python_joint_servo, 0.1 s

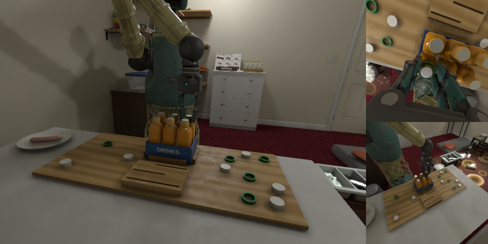R joints 133 5 38 101 -41 -49 72, 704 49 173, 0 0 -100, -29 -96 0, 34. Torso joints 559. Camera 1374 -22 373, -95 7 -32, 7 100 3
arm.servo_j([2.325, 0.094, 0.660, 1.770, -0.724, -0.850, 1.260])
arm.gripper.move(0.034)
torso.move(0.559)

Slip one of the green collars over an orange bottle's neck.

arm.servo_j([2.315, 0.095, 0.663, 1.771, -0.740, -0.845, 1.272])
arm.gripper.move(0.024)
